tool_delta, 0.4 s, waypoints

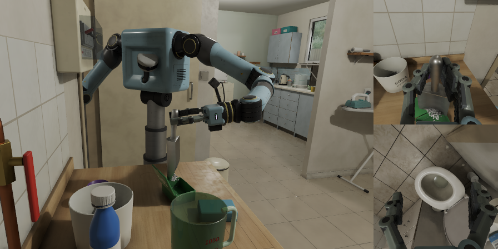R -756 347 1121, 0 100 0, 86 0 -51, 104. L -34 166 699, -98 16 -9, -9 3 100, 19. Camera 407, 1 25 97, 100 -4 0

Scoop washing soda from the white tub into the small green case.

R500500500 L491482462499525489481
